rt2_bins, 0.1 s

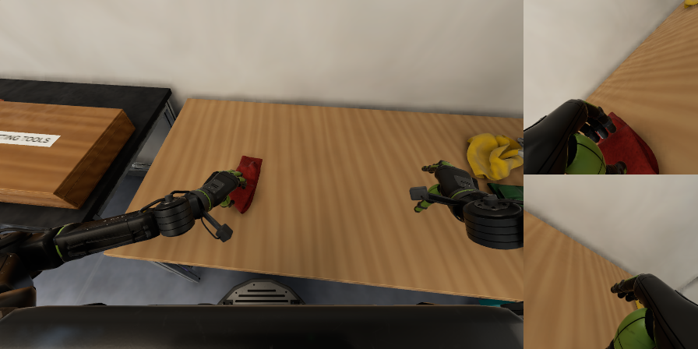R 373 -437 936, 31 -15 -94, 85 -40 35, 96, tips 15 -12 123, 21 105 124, 4 106 125, -12 107 122, -28 105 102. L 393 74 872, 30 -18 -93, -80 48 -36, 41, tips 15 -19 124, 21 -75 125, 4 -75 125, -13 -76 122, -28 -78 109. Base. Head 0 54. Camera 93 -1 1390, 58 0 -81, 0 -100 0

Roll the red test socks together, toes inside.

0 128 128 128 128 128 128 1 128 128 128 128 128 128 128 128 128 128 128 128 128 128 128 128 128 128 128 128 128 146 128 128 128 128 128 128 128 128 128 128 128 128 128 128 128 128 128 128 128 128
